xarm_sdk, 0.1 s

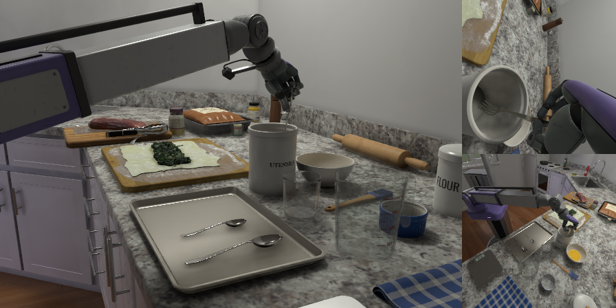R 427 805 204, 50 5 -87, -15 99 -3, 0, tips 19 37 105, 20 56 104, 7 33 73, -8 29 66, -17 31 59. Camera 652 -182 366, -35 90 -26, 93 36 0
arm.set_servo_cartesian([426.9, 804.7, 203.7, -178.3, 30.0, -170.7])
arm.set_gripper_position(0)
arm.move_thumb(19.1, 37.1, 104.6)
arm.move_index(19.6, 55.5, 103.9)
arm.move_middle(6.7, 33.0, 72.7)
arm.move_ring(-7.7, 29.0, 66.1)
arm.move_little(-17.0, 31.0, 58.8)

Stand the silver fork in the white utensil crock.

arm.set_servo_cartesian([430.4, 804.3, 180.3, -178.4, 30.1, -170.6])
arm.set_gripper_position(2)
arm.move_thumb(19.5, 41.4, 102.2)
arm.move_index(20.7, 50.8, 101.0)
arm.move_middle(6.7, 32.4, 73.4)
arm.move_ring(-8.0, 28.8, 64.9)
arm.move_little(-16.5, 31.1, 59.6)
